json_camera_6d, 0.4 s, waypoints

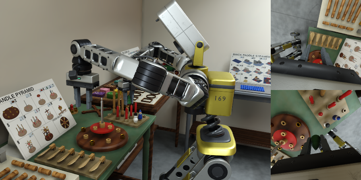R -38 66 1419, -2 96 29, 79 -17 59, 30. L -192 54 953, -2 96 29, -92 -13 36, 36. Base. Camera 642, 2 -96 -29
{"right": {"position": [-0.038, 0.066, 1.419], "rotation": [-0.616, -0.235, 0.752, 0.787, -0.166, 0.594], "gripper": 0.030}, "left": {"position": [-0.192, 0.054, 0.953], "rotation": [-0.385, 0.259, -0.886, -0.923, -0.132, 0.362], "gripper": 0.036}, "base": [0.000, 0.000, 0.000]}

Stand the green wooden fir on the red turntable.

{"right": {"position": [-0.087, 0.079, 1.339], "rotation": [-0.620, -0.237, 0.748, 0.784, -0.160, 0.600], "gripper": 0.020}, "left": {"position": [-0.192, 0.054, 0.953], "rotation": [-0.385, 0.261, -0.886, -0.923, -0.132, 0.362], "gripper": 0.036}, "base": [0.000, 0.000, 0.000]}
